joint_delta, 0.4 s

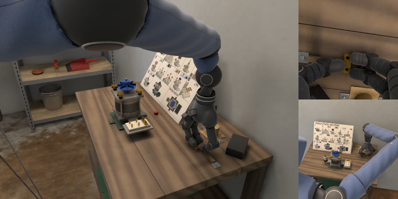R joints 108 38 -123 89 -69 14 40, 852 -321 13, 0 0 -100, -17 99 0, 7, tips 0 -17 159, 15 12 160, -15 12 160. Torso joints 625. Base. Camera 481 -882 542, 28 84 -47, 95 -31 0

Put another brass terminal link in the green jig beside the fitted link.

R536504494551497513422493t500505497i500495498m500496498 B500500500
